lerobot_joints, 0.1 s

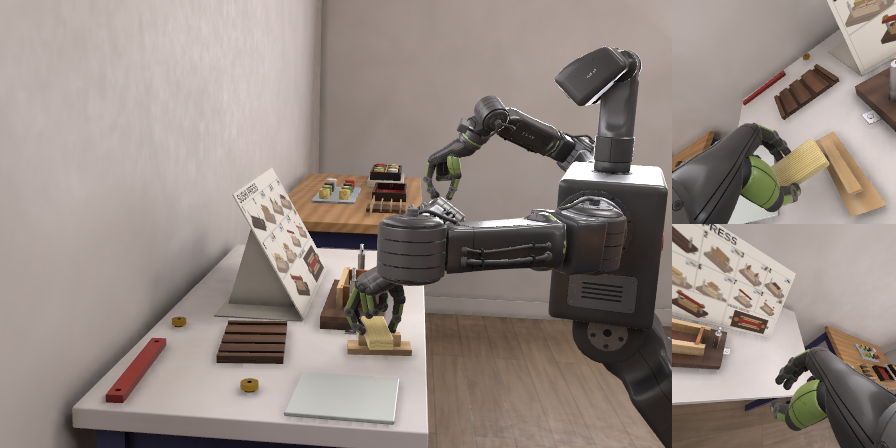R joints 123 80 -92 126 -99 91 -121, 401 -339 233, 1 3 -100, 97 -26 0, 22, tips 15 28 124, 24 65 126, 7 65 125, -10 40 66, -22 39 60. L joints 93 50 -95 139 55 -101 112, 387 189 74, 0 -1 -100, -90 -43 0, 39, tips 15 -19 124, 24 -73 125, 6 -73 125, -10 -41 58, -22 -41 52. Torso joints 380. Base. Camera 3 1406 528, 35 -91 -21, -93 -36 2
{"right_j1.pos": 123.0, "right_j2.pos": 79.8, "right_j3.pos": -92.5, "right_j4.pos": 125.6, "right_j5.pos": -99.1, "right_j6.pos": 91.0, "right_j7.pos": -120.8, "right_grip.pos": 23, "right_thumb_x.pos": 15.1, "right_thumb_y.pos": 28.0, "right_thumb_z.pos": 124.2, "right_index_x.pos": 23.7, "right_index_y.pos": 65.1, "right_index_z.pos": 125.7, "right_middle_x.pos": 6.6, "right_middle_y.pos": 65.3, "right_middle_z.pos": 124.9, "right_ring_x.pos": -10.1, "right_ring_y.pos": 40.1, "right_ring_z.pos": 65.7, "right_little_x.pos": -21.7, "right_little_y.pos": 38.8, "right_little_z.pos": 59.8, "left_j1.pos": 93.1, "left_j2.pos": 50.4, "left_j3.pos": -95.4, "left_j4.pos": 139.0, "left_j5.pos": 54.9, "left_j6.pos": -101.0, "left_j7.pos": 112.1, "left_grip.pos": 41, "left_thumb_x.pos": 15.4, "left_thumb_y.pos": -18.7, "left_thumb_z.pos": 124.5, "left_index_x.pos": 23.9, "left_index_y.pos": -72.7, "left_index_z.pos": 125.2, "left_middle_x.pos": 6.5, "left_middle_y.pos": -72.6, "left_middle_z.pos": 125.0, "left_ring_x.pos": -10.0, "left_ring_y.pos": -41.3, "left_ring_z.pos": 58.1, "left_little_x.pos": -21.6, "left_little_y.pos": -41.1, "left_little_z.pos": 52.5, "t1.pos": 380.3, "forward.pos": 0.0, "left.pos": 0.0, "turn_left.pos": 0.0}

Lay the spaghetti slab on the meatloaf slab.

{"right_j1.pos": 122.9, "right_j2.pos": 79.9, "right_j3.pos": -92.4, "right_j4.pos": 125.7, "right_j5.pos": -99.1, "right_j6.pos": 90.9, "right_j7.pos": -120.9, "right_grip.pos": 23, "right_thumb_x.pos": 14.8, "right_thumb_y.pos": 27.9, "right_thumb_z.pos": 124.2, "right_index_x.pos": 23.7, "right_index_y.pos": 65.1, "right_index_z.pos": 125.7, "right_middle_x.pos": 6.5, "right_middle_y.pos": 65.6, "right_middle_z.pos": 124.9, "right_ring_x.pos": -10.1, "right_ring_y.pos": 40.1, "right_ring_z.pos": 65.6, "right_little_x.pos": -21.5, "right_little_y.pos": 38.7, "right_little_z.pos": 59.9, "left_j1.pos": 98.7, "left_j2.pos": 35.2, "left_j3.pos": -98.4, "left_j4.pos": 136.5, "left_j5.pos": 61.6, "left_j6.pos": -102.9, "left_j7.pos": 122.6, "left_grip.pos": 25, "left_thumb_x.pos": 15.2, "left_thumb_y.pos": -26.2, "left_thumb_z.pos": 123.5, "left_index_x.pos": 23.0, "left_index_y.pos": -68.5, "left_index_z.pos": 124.4, "left_middle_x.pos": 6.4, "left_middle_y.pos": -69.4, "left_middle_z.pos": 124.1, "left_ring_x.pos": -10.1, "left_ring_y.pos": -41.9, "left_ring_z.pos": 57.6, "left_little_x.pos": -21.2, "left_little_y.pos": -41.0, "left_little_z.pos": 52.0, "t1.pos": 381.2, "forward.pos": 0.1, "left.pos": 0.1, "turn_left.pos": 0.0}
